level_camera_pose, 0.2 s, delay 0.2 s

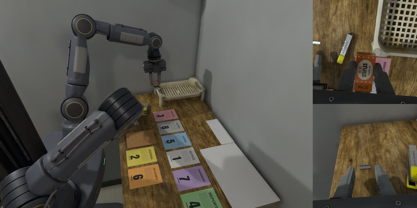R -164 612 835, -18 51 84, 98 0 21, 34. L -19 486 914, 0 100 -1, 98 0 21, 30. Base. Camera 1572, -1 57 82, 100 3 0
R459653459482551584598500521034 L495621479500600499598500521030 B500500500

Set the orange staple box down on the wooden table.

R469636451480530593598500521028 L495621478500600499598500521028
